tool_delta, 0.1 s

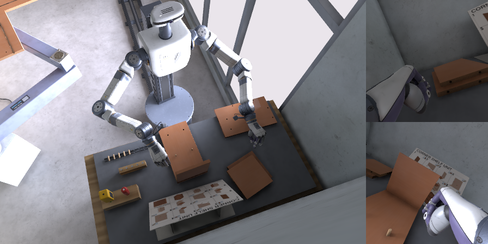R -76 1293 371, 37 88 -30, 40 -44 -80, 0, tips 21 44 80, 17 47 124, 7 44 74, -10 41 66, -23 39 60. L 414 1347 485, 1 77 -64, -54 54 65, 0, tips 21 -44 80, 18 -48 125, 6 -44 74, -10 -40 66, -22 -39 60. Base. Camera 1412, 0 90 43, 100 0 0

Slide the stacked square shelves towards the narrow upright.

R566506523496505500500t500500500i500500500m500500500r500500501l500500501 L500501502500500500500t500500500i500500500m500500500r500500501l500500500
